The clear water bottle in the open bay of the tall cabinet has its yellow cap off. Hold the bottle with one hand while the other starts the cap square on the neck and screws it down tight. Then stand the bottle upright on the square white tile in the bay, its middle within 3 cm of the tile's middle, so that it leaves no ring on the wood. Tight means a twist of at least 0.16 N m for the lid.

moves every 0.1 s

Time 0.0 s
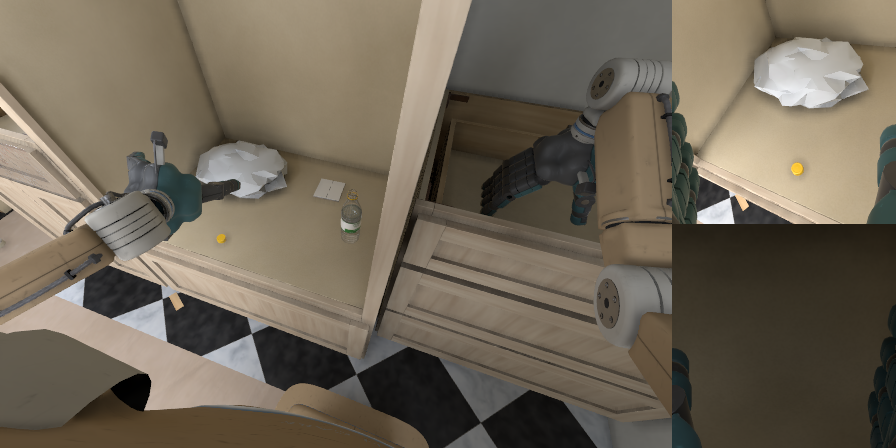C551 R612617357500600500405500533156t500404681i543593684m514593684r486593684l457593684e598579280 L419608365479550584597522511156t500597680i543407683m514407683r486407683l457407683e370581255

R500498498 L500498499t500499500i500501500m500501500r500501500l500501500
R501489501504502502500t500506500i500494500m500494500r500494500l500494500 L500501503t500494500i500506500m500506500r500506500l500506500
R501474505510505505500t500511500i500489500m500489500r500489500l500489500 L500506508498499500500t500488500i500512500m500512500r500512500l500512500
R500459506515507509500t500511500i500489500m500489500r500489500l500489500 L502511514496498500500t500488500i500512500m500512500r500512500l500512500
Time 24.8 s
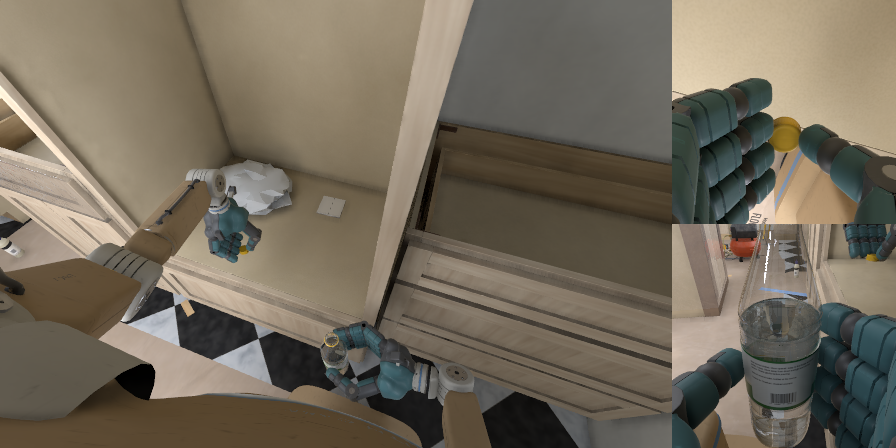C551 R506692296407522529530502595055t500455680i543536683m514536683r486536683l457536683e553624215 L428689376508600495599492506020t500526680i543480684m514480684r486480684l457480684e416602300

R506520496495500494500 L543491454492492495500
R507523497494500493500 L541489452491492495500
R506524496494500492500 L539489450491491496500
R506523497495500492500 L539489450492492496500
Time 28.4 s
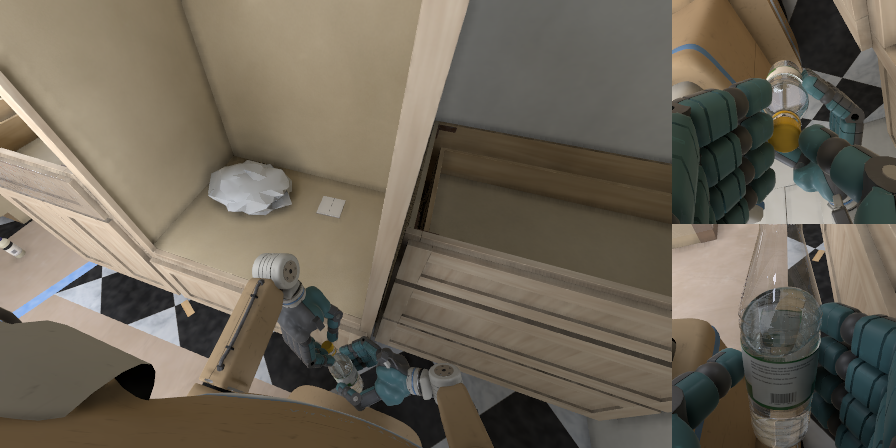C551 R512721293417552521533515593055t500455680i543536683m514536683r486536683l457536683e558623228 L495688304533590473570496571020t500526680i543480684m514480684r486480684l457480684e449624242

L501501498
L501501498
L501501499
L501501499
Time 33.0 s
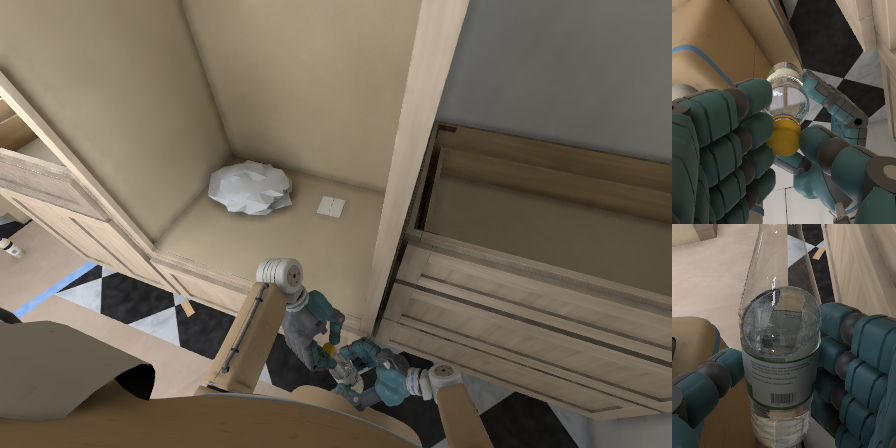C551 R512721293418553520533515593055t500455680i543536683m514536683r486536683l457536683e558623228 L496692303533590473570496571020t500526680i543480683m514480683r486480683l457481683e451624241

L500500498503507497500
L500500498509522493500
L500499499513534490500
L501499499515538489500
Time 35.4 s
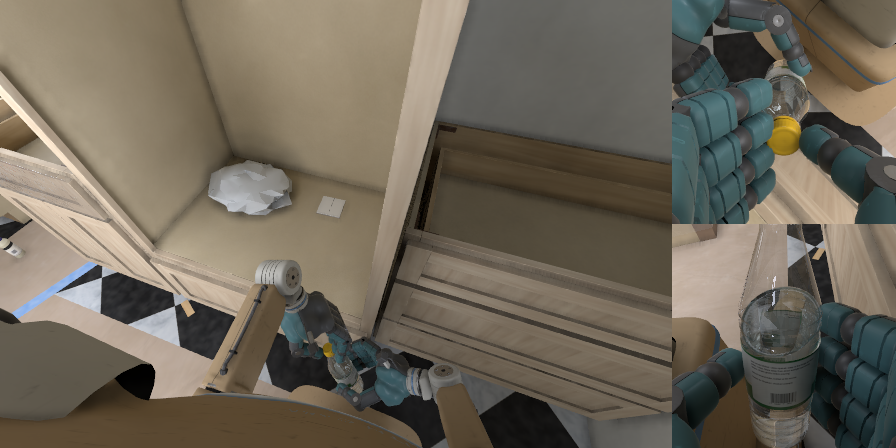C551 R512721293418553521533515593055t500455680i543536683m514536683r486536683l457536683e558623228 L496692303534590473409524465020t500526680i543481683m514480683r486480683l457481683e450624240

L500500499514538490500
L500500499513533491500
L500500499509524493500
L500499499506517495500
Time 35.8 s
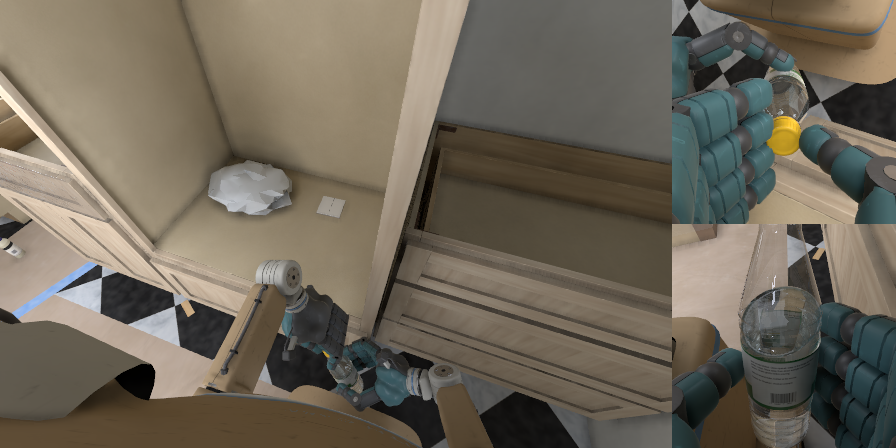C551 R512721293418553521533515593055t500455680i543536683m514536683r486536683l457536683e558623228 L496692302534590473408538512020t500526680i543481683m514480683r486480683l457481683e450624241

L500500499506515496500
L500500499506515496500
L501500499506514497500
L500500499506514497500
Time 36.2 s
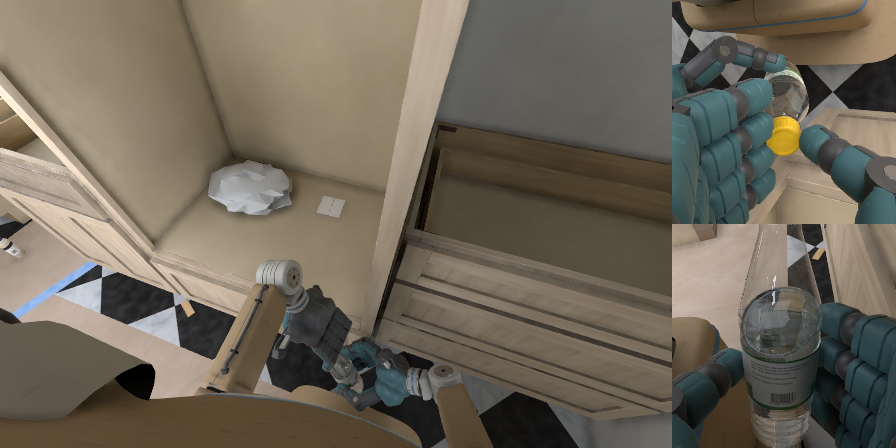C551 R512721293418553521533515593055t500455680i543536683m514536683r486536683l457536683e558623228 L496692302534590473416542535020t500526680i543481683m514480683r486480683l457481683e451624241

L500499499506514496500
L500500499505515496500
L500500499505515496500
L501500499506515496500
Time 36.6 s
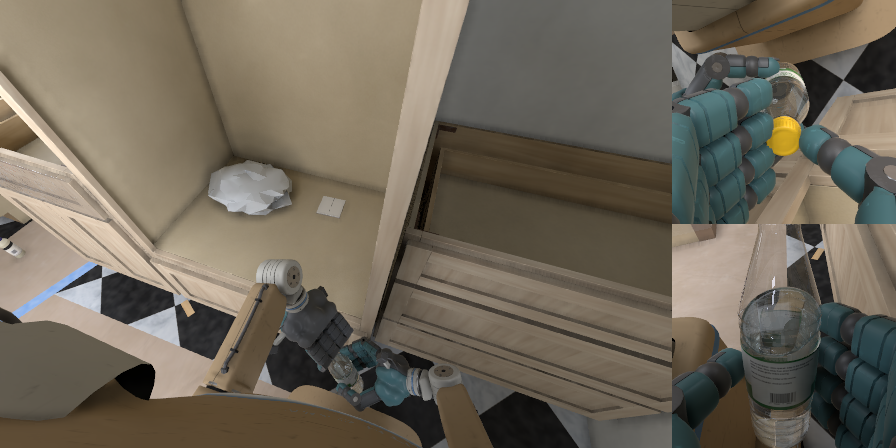C551 R512721293418553521533515593054t500456680i543536683m514536683r486536683l457536683e558623227 L496692302534590473429544556020t500526680i543481683m514480683r486480683l457481683e450624241

L501499499506515496500
L501499499506514496500
L500499500506514496500
L501500500506513496500
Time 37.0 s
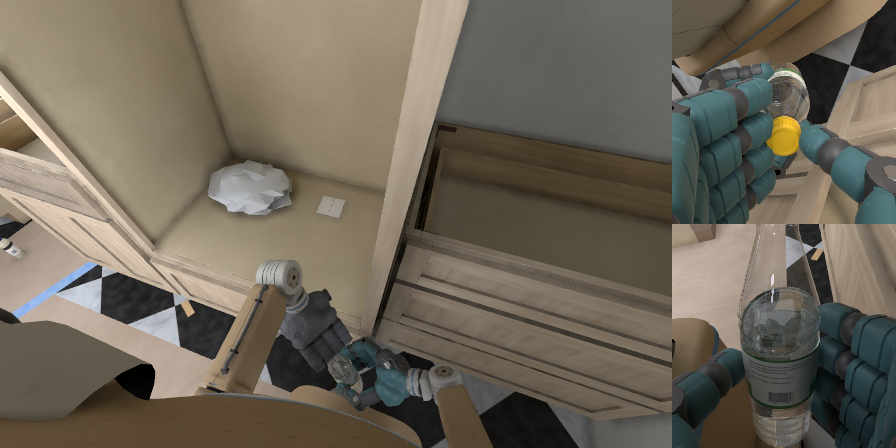C551 R512721293418552521534515593054t500456680i543536683m514536683r486536683l457536683e558623227 L496692302534590473446542573020t500526680i543480683m514480683r486480683l457480683e450624241

L501500500504510497500
L501499499503507498500
L501499499503505499500
L501499499502505499500
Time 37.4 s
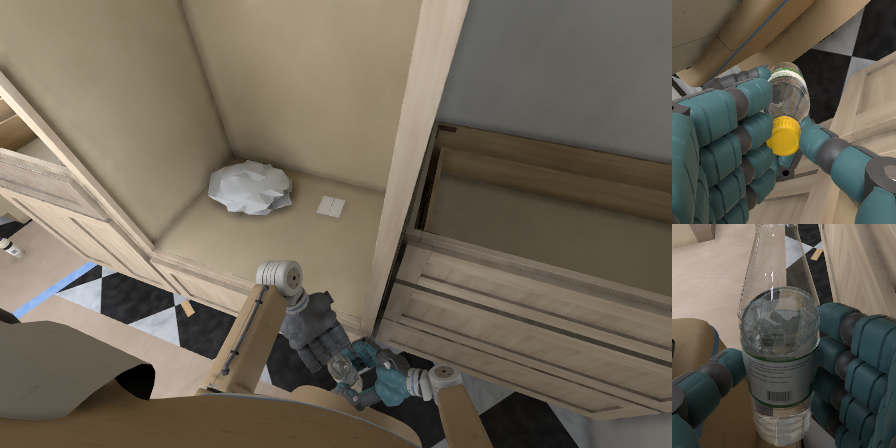C551 R512721293418552522534515593054t500457680i543536683m514536683r486536683l457536683e558623227 L496692302533590473454540579020t500527680i543480683m514480683r486480683l457480683e451624240

R500497499500500500500 L500499499500500500500
hold
hold
hold
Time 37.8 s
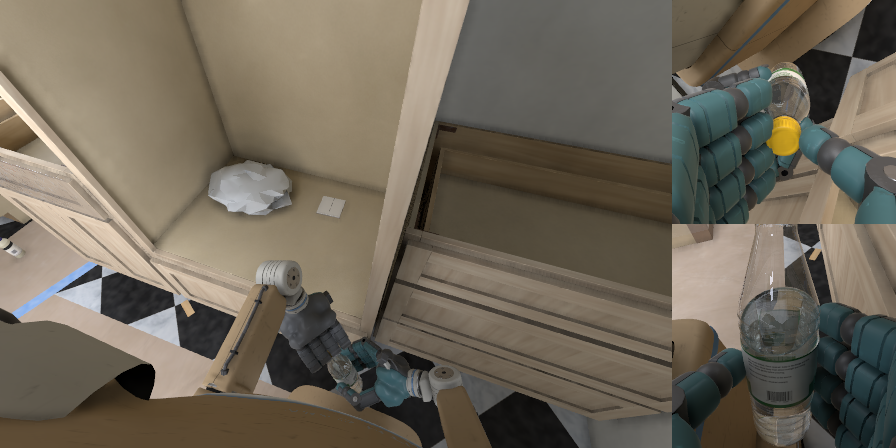C551 R512721293418553522535515593054t500457680i543536683m514536683r486536683l457536683e557623226 L496692302534590473453541578020t500526680i543480683m514480683r486480683l457480683e450624240

hold
Lt500486496i500507498m500507498r500507498l500507498
Lt500494498i500503499m500503499r500503499l500503499
Lt500501500i500499500m500499500r500499500l500499500
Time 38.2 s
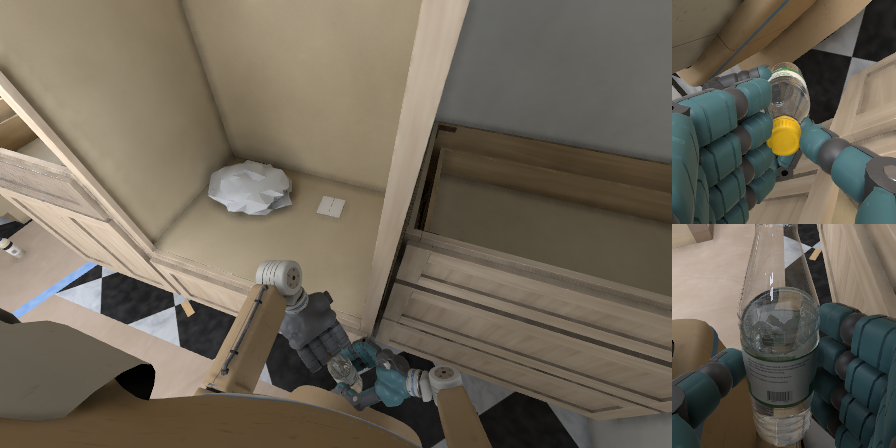C551 R512721293418553522535515593054t500457680i543536683m514536683r486536683l457536683e557623226 L496692302534590473453541578021t500527680i543480684m514480684r486480684l457480684e450624240

Lt500501500i500499500m500499500r500499500l500499500
Lt500501500i500498500m500498500r500498500l500498500
Lt500502500i500498500m500498500r500498500l500498500
Lt500504500i500495500m500495500r500495500l500495500
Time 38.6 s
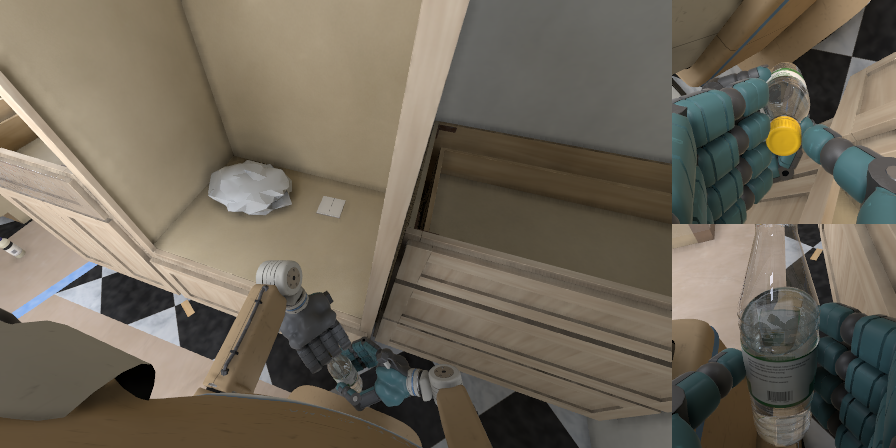C551 R512721293418552522534515593054t500457680i543536683m514536683r486536683l457536683e557623227 L496692302534590473454541579026t500529680i543477684m514477684r486477684l457477684e451624240

Lt500512500i500488500m500488500r500488500l500488500
Lt500512501i500488500m500486500r500487500l500488500
Lt500508501m500491500r500491500
Lt500502500
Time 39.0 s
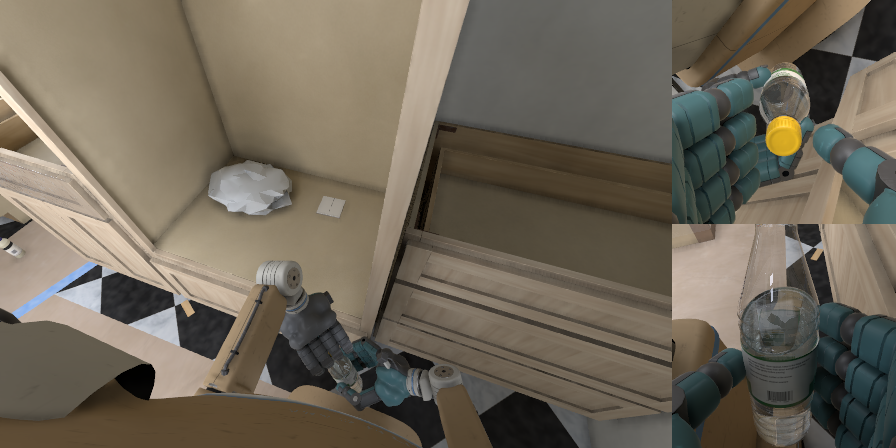C551 R512721293418552521534515593054t500457680i543536683m514536683r486536683l457536683e557623227 L496693302534590473454541579048t500539681i543465684m514465684r486465684l457465684e451624240

hold
L500498500500499500500
R499496502501500501500 L499495501498492503500
R496494505502500503500 L498491502496483507500
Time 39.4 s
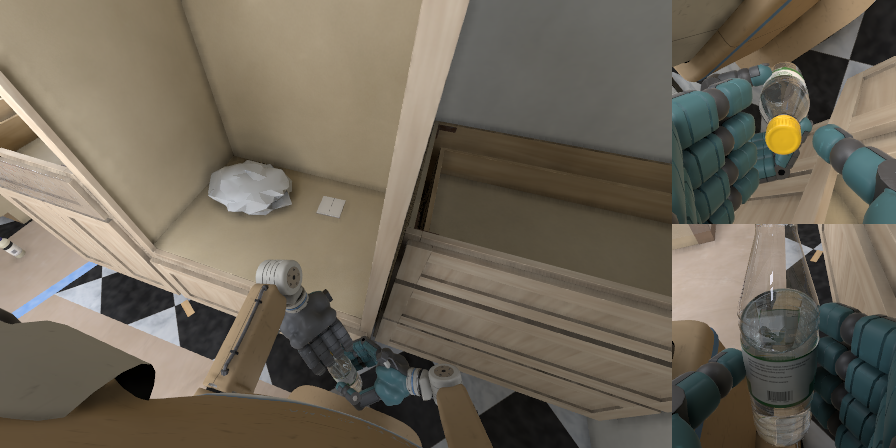C551 R511721294417551522534515593054t500457680i543536683m514536683r486536683l457536683e557623227 L496691303533591474446541573047t500538680i543465684m514465684r486465684l457465684e451624240

R495491507503500504500 L499489503494476509500
R495490507504500505500 L499488503493472509500
R494489506504500505500 L499487502493471509500
R495488505503500505500 L499486501493471508500
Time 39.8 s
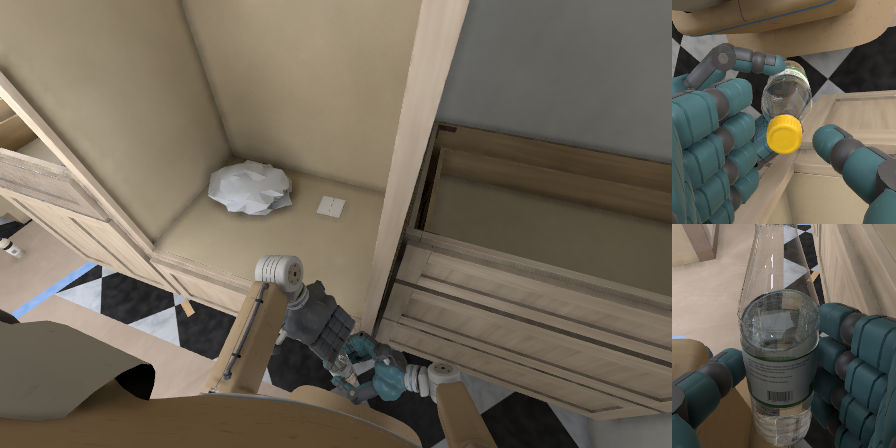C551 R508717297414544524533512594054t500457680i543536683m514536683r486536683l457536683e559622231 L495686304530593478416537540047t500538680i543465684m514465684r486465684l457465684e453623238

R495487505503500505500 L499486500492471506500
R496487504504500505500 L500486499492471505500
R496487502504500505500 L501486499492471504500
R497486502504500505500 L502486498491470503500
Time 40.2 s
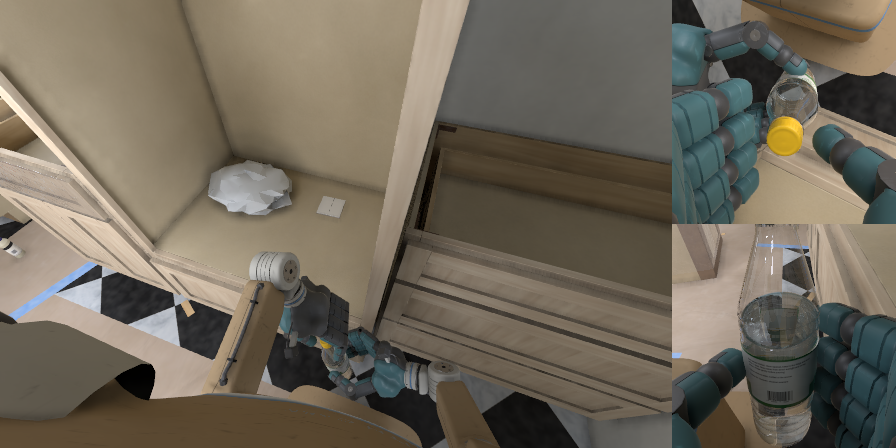C551 R507712299411536527532509594054t500457680i543536683m514536683r486536683l457536683e559622233 L495681304533593481405532494047t500538680i543465684m514465684r486465684l457465684e454623236

R497485501504500505500 L502486497490470502500
R498485500503500505500 L501485496490471502500
R498485499503500505500 L502484495490472501500
R498484498504500505500 L503485495489471500500
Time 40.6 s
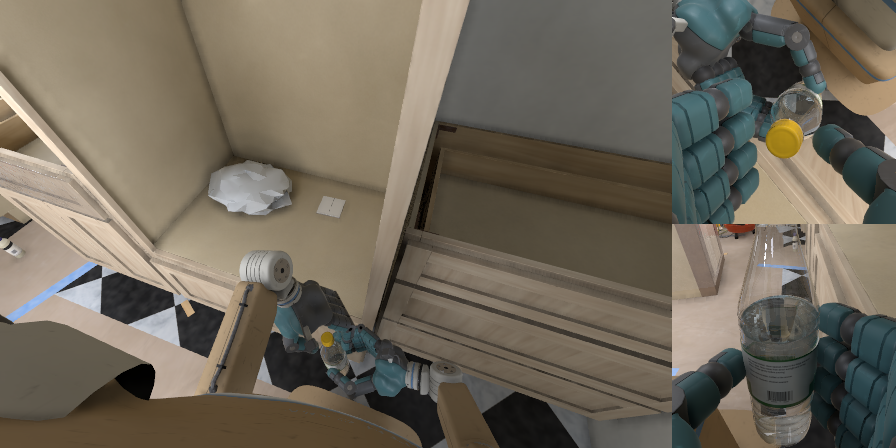C551 R506706299408528528531507595054t500457680i543536683m514536683r486536683l457536683e559622231 L496675303538591483418525449047t500538680i543465684m514465684r486465684l457465684e452623234

R499483497504500505500 L504485494487471499500
R500482497504500506500 L504484493487472498500
R500482496504499506500 L504484492486473497500
R501482495504500505500 L504484491485474497500
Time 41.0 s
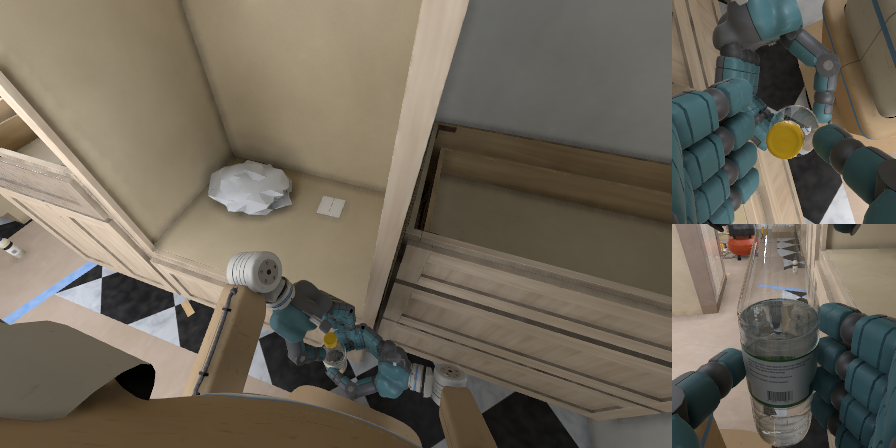C551 R505699298406519529530503595054t500457680i543536683m514536683r486536683l457536683e558623228 L498668300548586484448513415047t500538680i543465684m514465684r486465684l457465684e449622231

R501483495503500505500 L504485491486477497500
R501485494502500504500 L504488492487481497500
R501489497502500503500 L503492495492489497500
L501496498497496499500
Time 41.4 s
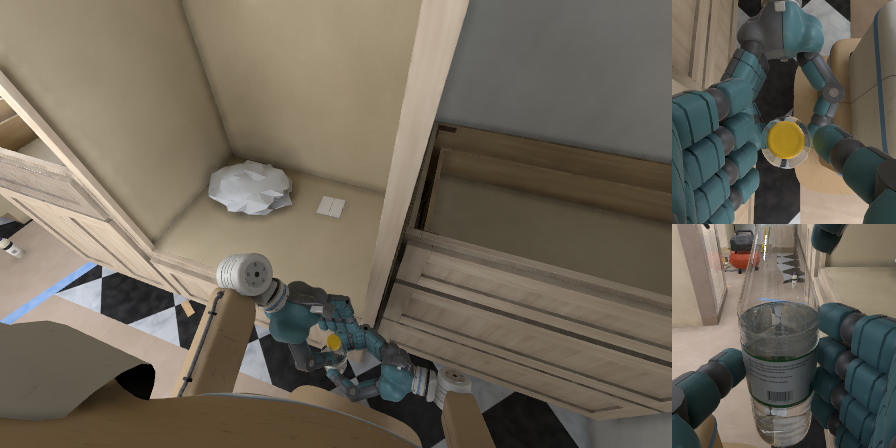C551 R506695297406514530531502595054t500457680i543536683m514536683r486536683l457536683e557623223 L500664298555582483470500405047t500538680i543465684m514465684r486465684l457465684e445622229

hold
L501499499
Lt500498500i500503500m500503500r500503500l500503500
L501500497t500493500i500508500m500508500r500508500l500508500
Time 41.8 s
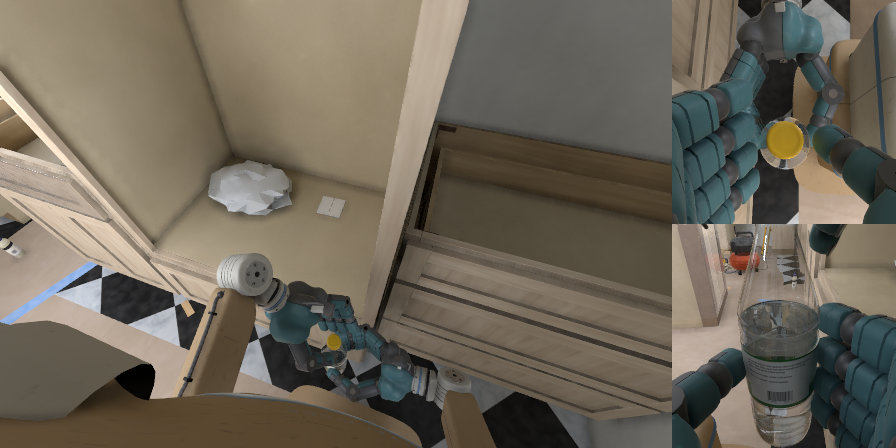C551 R506695297406514530531502595054t500457680i543536683m514536683r486536683l457536683e557623224 L500664298554582483470500405046t500538680i543466684m514466684r486466684l457466684e445622229

L501500496t500488500i500513500m500513500r500513500l500513500
L501500497t500488500i500513500m500513500r500513500l500513500
Lt500488500i500513500m500513500r500513500l500513500
Lt500488500i500506500m500506500r500506500l500506500
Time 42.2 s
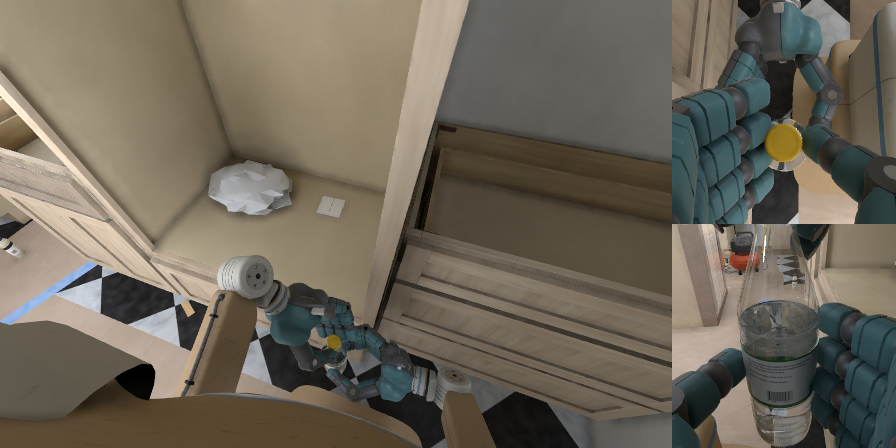C551 R506695297406514530530502595054t500457680i543536683m514536683r486536683l457536683e557623224 L500664297554582483470500405022t500528681i543479684m514479684r486479684l457480684e446622228

Lt500501500i500507499m500499499r500500499l500507499
Lt500496498i500503498m500503498r500503498l500503498
Lt500486494i500508497m500508497r500508497l500508497
Lt500475490i500511496m500511496r500511496l500511496
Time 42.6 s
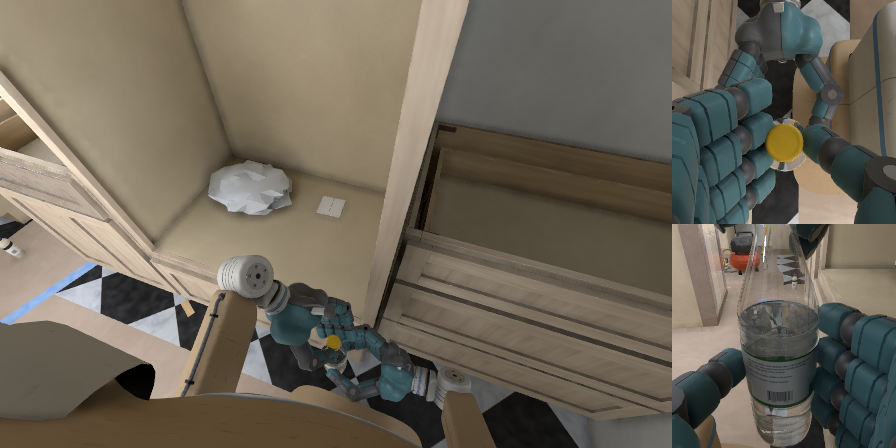C551 R506695297406514530530501595053t500457680i543536683m514536683r486536683l457536683e557623224 L500664297554582483470500405021t500527680i543480684m514480684r486480684l457480684e446622228

Lt500472488i500513495m500513495r500513495l500513495
hold
Lt500474489
hold
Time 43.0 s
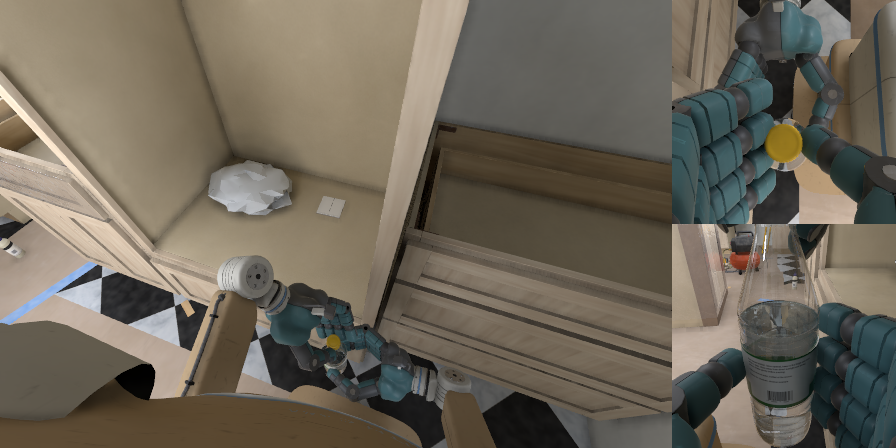C551 R506695297406514530530502595053t500457680i543536683m514536683r486536683l457536683e557623224 L500664297554582483470500405019t500526680i543481684m514481684r486481684l457481684e447622228

hold
R500499499t500512498i500495499m500495499r500495499l500494498
Rt500502500i500499500m500499500r500499500l500499500
Rt500499500i500501500m500501500r500501500l500501500
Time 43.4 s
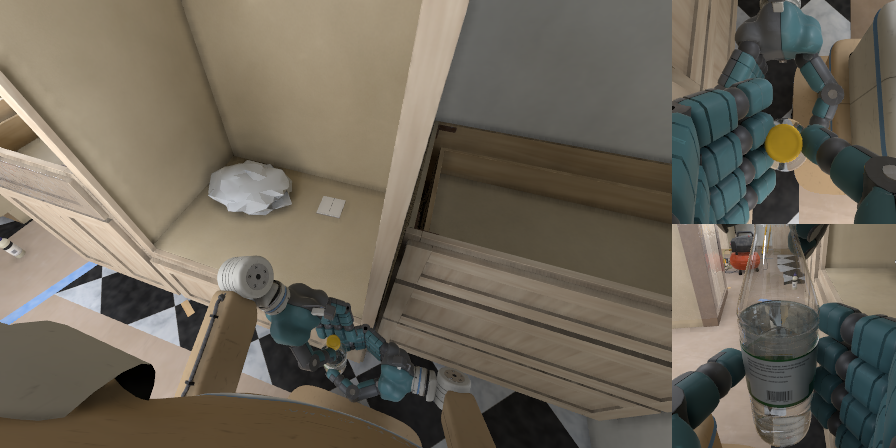C551 R506695297406514530530502595055t500455680i543536683m514536683r486536683l457536683e557623224 L500665297554582483470500405019t500526680i543481684m514481684r486481684l457481684e447622228

Rt500499500i500502500m500502500r500502500l500502500
Rt500499500i500502500m500502500r500502500l500502500
Rt500498500i500503500m500503500r500503500l500503500
Rt500493500i500509500m500509500r500509500l500509500
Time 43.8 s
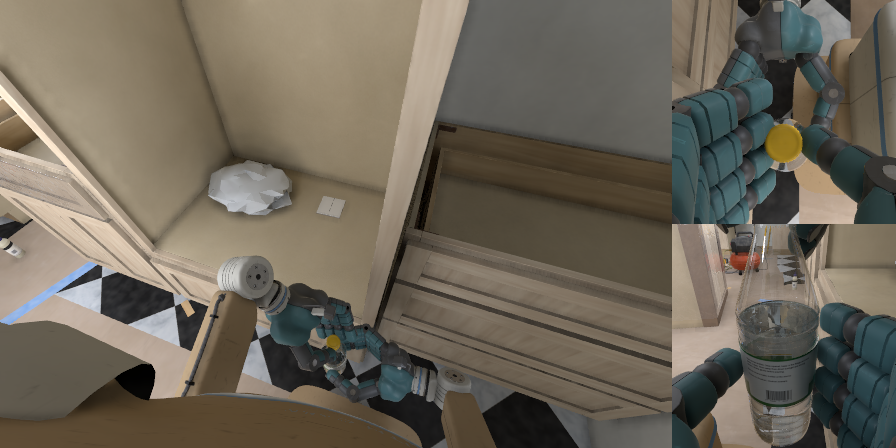C551 R506695297406514530530502595061t500453680i543539683m514539683r486539683l457539683e558623224 L500665297554582483470500405019t500526680i543481684m514481684r486481684l457481684e447622228

Rt500486499i500514500m500514500r500514500l500514500
Rt500481499i500517500m500517500r500517500l500517500
hold
Rt500494500
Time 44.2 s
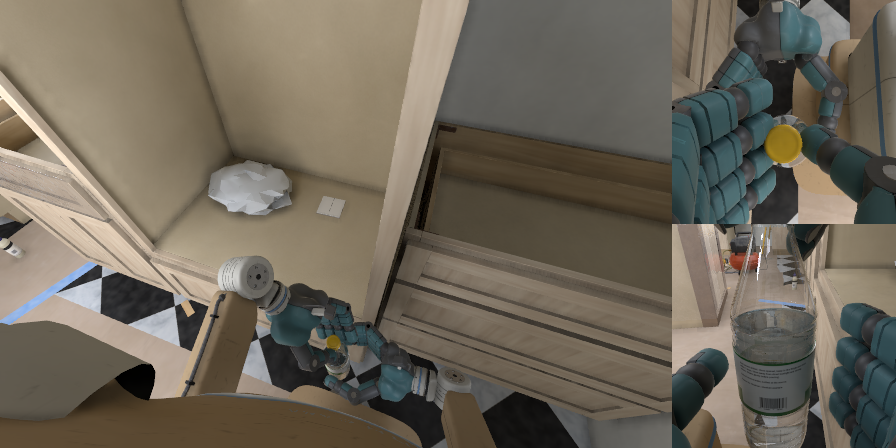C551 R506695297406514530530502595093t500437680i543556683m514556683r486556683l457556683e558623224 L500665297554582483470500405019t500526680i543481684m514481684r486481684l457481684e447622228

Rt500501500
hold
hold
hold
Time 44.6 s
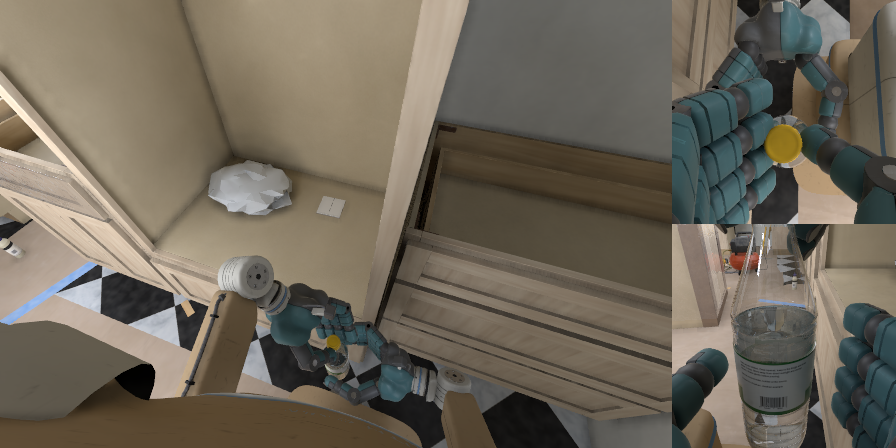C551 R506695297406514530531502595092t500439680i543557683m514557683r486557683l457557683e558623224 L500665297554582483470500405019t500526680i543481684m514481684r486481684l457481684e447622228

R509497496 L489495504
R518496493 L477492509
R523495491 L470490514500499499500
R524494491 L469488520500497499500
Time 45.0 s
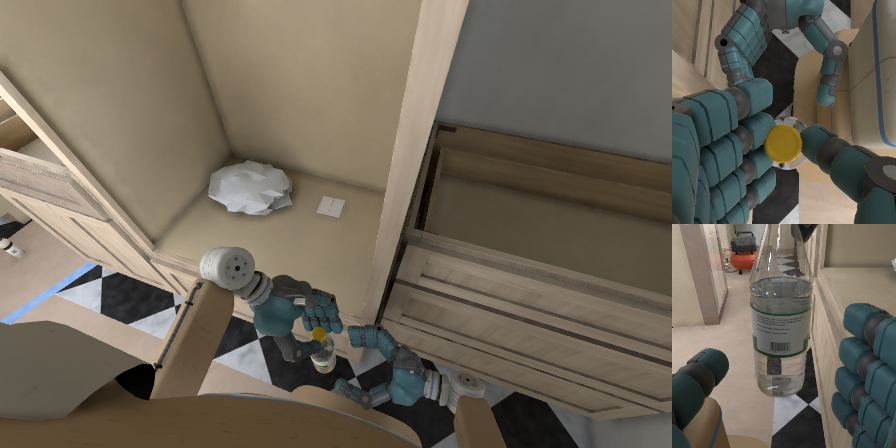C551 R514694294406514530531502595092t500439680i543557683m514557683r486557683l457557683e560624221 L490662302555582483471500404019t500526680i543481684m514481684r486481684l457481684e431622234

R526493490500501499500 L472486528500494500500
R527492490500502499500 L477484535500490500500
R529491490500502499500 L485483541500486500500
R529489490500503499500 L491483546501484500500
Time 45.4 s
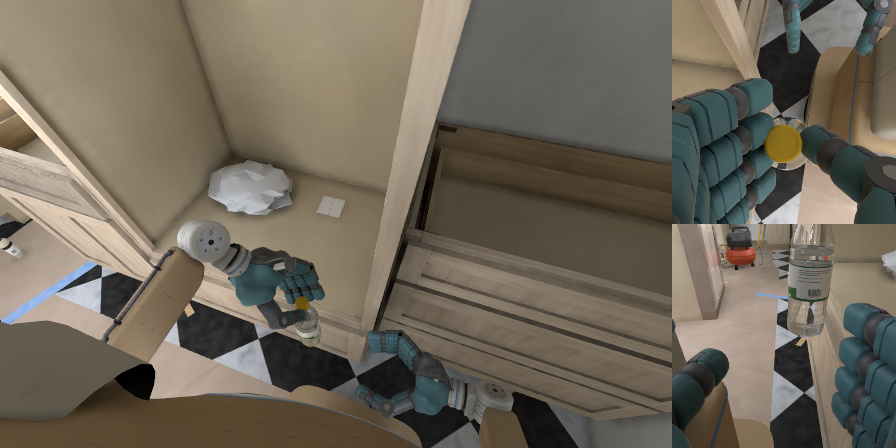C551 R526691290407516533533501594092t500439680i543557683m514557683r486557683l457557683e565624213 L481656319557582493488499401019t500526680i543481684m514481684r486481684l457481684e410616248

R530488491499504498500 L495482549501483499500
R530487491499504497500 L496482549501482499500
R530484491500505497500 L496482549501482500500
R530483491499506497500 L497483549500482500500
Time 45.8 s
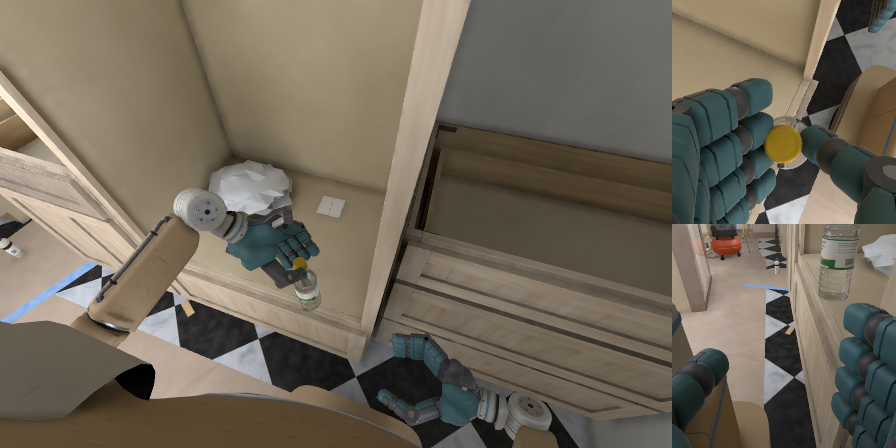C551 R540685287410522539540501592092t500439680i543557683m514557683r486557683l457557683e569624201 L479649342557582508515499401019t500526680i543481684m514481684r486481684l457481684e403612263

R531483492499507496500 L499483549500482500500
R531483492499507496500 L501484550501483500500
R531483491499506497500 L504484550502483501500
R530484492499506497500 L505485549501483501500
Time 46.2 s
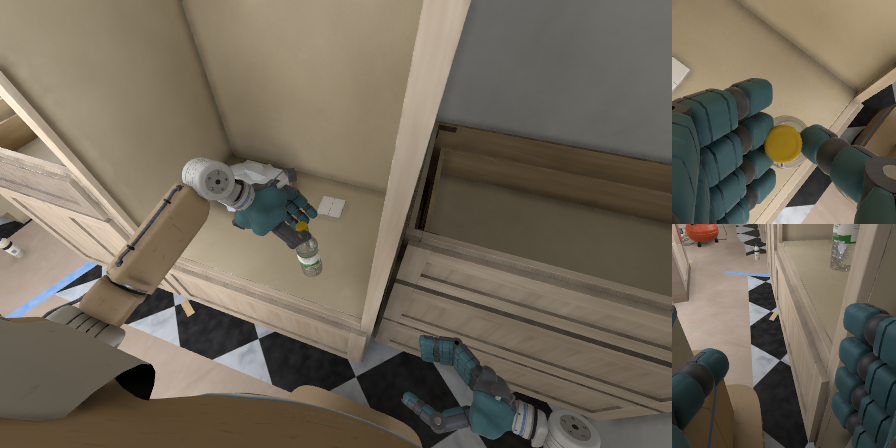C551 R553678283416529546549501587092t500439680i543557683m514557683r486557683l457557683e575621189 L479643365553582522540499408019t500526680i543481684m514481684r486481684l457481684e406610277

R529484493499506497500 L507486549501483501500
R527485492498506497500 L508487548501484500500
R523487494499505497500 L509488547501484501500
R516491495500504498500 L510488547501484501500
